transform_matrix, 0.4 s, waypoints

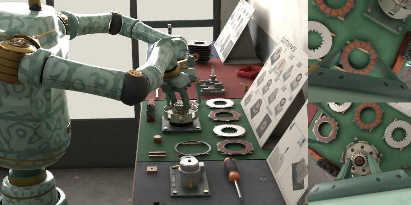R 520 86 930, 25 26 -93, 72 -70 0, 47. L 538 280 871, 9 -37 -92, -97 -25 1, 110. Base. Camera 470 -1547 1499, -2 95 -33, 100 1 -3
right matrix: 0.651 0.716 0.250 0.520 0.666 -0.698 0.263 0.086 0.363 -0.005 -0.932 0.930; gripper: 0.047
left matrix: 0.237 -0.967 0.088 0.538 -0.893 -0.253 -0.373 0.280 0.383 0.010 -0.924 0.871; gripper: 0.110
base: 0.000 0.000 0.000

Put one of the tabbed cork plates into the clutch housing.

right matrix: 0.651 0.717 0.250 0.521 0.667 -0.697 0.263 0.086 0.363 -0.004 -0.932 0.939; gripper: 0.064
left matrix: 0.242 -0.966 0.089 0.537 -0.892 -0.257 -0.373 0.279 0.383 0.011 -0.924 0.880; gripper: 0.092
